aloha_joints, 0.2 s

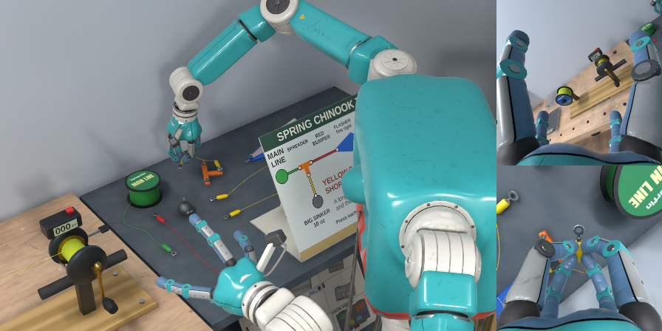R joints 92 67 -122 81 109 -48 79, 521 -451 89, 11 -5 -99, 55 -83 10, 9, tips 0 -10 123, 11 0 123, 0 12 123, -12 0 123. L joints 6 56 33 130 -75 56 -102, 394 322 431, 66 -75 -7, -74 -67 5, 126, tips 0 73 123, 73 0 123, 0 -73 123, -73 0 123. Torso joints 530. Base. Camera 278 1261 1258, 4 -82 -57, -100 -3 -3
[0.107, 0.980, 0.573, 2.265, -1.302, 0.978, -1.784, 1.00, 0.000, 0.073, 0.123, 0.073, 0.000, 0.123, 0.000, -0.073, 0.123, -0.073, 0.000, 0.123, 1.610, 1.173, -2.132, 1.416, 1.908, -0.831, 1.381, 0.07, 0.000, -0.010, 0.123, 0.011, 0.000, 0.123, 0.000, 0.012, 0.123, -0.012, 0.000, 0.123, 0.530, 0.000, 0.000, 0.000]

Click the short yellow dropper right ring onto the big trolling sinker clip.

[0.108, 0.981, 0.571, 2.264, -1.303, 0.977, -1.783, 1.00, 0.000, 0.073, 0.123, 0.073, 0.000, 0.123, 0.000, -0.073, 0.123, -0.073, 0.000, 0.123, 1.695, 1.269, -2.147, 1.664, 1.727, -0.816, 1.780, 0.00, 0.000, -0.002, 0.118, -0.003, 0.000, 0.115, 0.000, -0.003, 0.115, 0.002, 0.000, 0.115, 0.529, 0.000, 0.000, 0.000]
